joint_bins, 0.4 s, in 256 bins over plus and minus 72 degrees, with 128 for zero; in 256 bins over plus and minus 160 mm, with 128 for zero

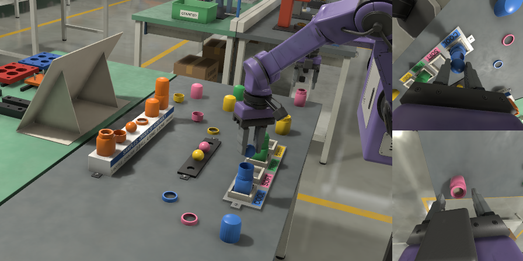R joints 91 116 86 111 -58 -106 -64, 300 -576 89, 0 0 -100, 100 5 0, 65. L joints 158 26 20 124 -27 -58 3, 411 199 145, 0 0 -100, 80 59 0, 34. Torso joints 704. Base. Camera 318 1276 682, 19 -88 -42, -96 -25 9

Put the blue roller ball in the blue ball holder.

128 128 128 128 128 128 128 178 128 128 128 128 128 128 128 75 128 128 128 128
